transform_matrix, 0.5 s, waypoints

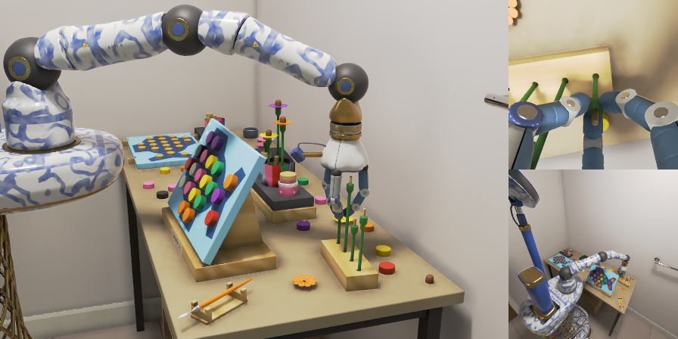R 617 -316 102, -1 1 -100, 70 71 0, 8, tips 0 -11 146, 12 8 146, -9 5 146. Base. Camera 136 -1318 535, 28 91 -30, 96 -29 -1
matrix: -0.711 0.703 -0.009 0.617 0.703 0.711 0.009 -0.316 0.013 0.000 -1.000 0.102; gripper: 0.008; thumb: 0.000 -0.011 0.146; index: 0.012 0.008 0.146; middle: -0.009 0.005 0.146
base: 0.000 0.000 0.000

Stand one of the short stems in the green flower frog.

matrix: -0.710 0.704 -0.008 0.617 0.704 0.710 0.004 -0.316 0.009 -0.002 -1.000 0.120; gripper: 0.000; thumb: 0.000 0.002 0.139; index: -0.004 -0.003 0.136; middle: 0.006 -0.003 0.137
